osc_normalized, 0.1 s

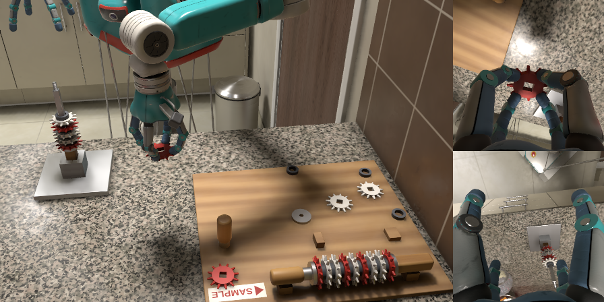R 349 60 1178, 0 0 -100, 0 100 0, 126, tips 0 -73 123, 72 0 123, 0 72 123, -72 0 123. L 395 541 1071, -1 1 -100, 86 50 -1, 34, tips 0 23 123, 24 0 123, 0 -24 123, -24 0 123. Base. Camera 800 1115 1568, -57 -57 -59, -70 71 0

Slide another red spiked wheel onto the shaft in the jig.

[0.000, 0.000, 0.000, 0.000, 0.000, 0.000, -1.00, 0.000, 0.000, 0.000, 0.000, 0.000, 0.000, 0.000, 0.000, 0.000, 0.000, 0.000, 0.000, 0.033, -0.138, 0.050, 0.000, 0.004, -0.019, 0.70, 0.000, 0.000, 0.000, 0.000, 0.000, 0.000, 0.000, 0.000, 0.000, 0.000, 0.000, 0.000, 0.000, 0.000, 0.000]
